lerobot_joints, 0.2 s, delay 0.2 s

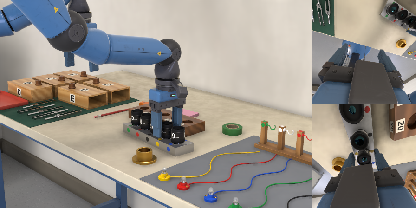R joints 10 33 48 0 -81 -87, 605 -313 46, -1 0 -100, 97 -23 0, 60. L joints -33 29 85 0 -114 33, 511 -68 218, 0 0 -100, 0 -100 0, 94. Torso joints 781. Camera -476 -1202 533, 73 63 -28, 65 -76 0
{"right_j1.pos": 10.4, "right_j2.pos": 32.8, "right_j3.pos": 47.9, "right_j4.pos": -0.1, "right_j5.pos": -80.9, "right_j6.pos": -87.3, "right_grip.pos": 64, "left_j1.pos": -33.4, "left_j2.pos": 29.4, "left_j3.pos": 84.8, "left_j4.pos": 0.0, "left_j5.pos": -114.2, "left_j6.pos": 33.4, "left_grip.pos": 100, "t1.pos": 780.9}

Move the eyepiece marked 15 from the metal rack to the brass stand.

{"right_j1.pos": 10.4, "right_j2.pos": 32.9, "right_j3.pos": 47.7, "right_j4.pos": -0.1, "right_j5.pos": -80.8, "right_j6.pos": -87.3, "right_grip.pos": 21, "left_j1.pos": -33.4, "left_j2.pos": 29.4, "left_j3.pos": 84.8, "left_j4.pos": 0.0, "left_j5.pos": -114.2, "left_j6.pos": 33.4, "left_grip.pos": 100, "t1.pos": 780.9}
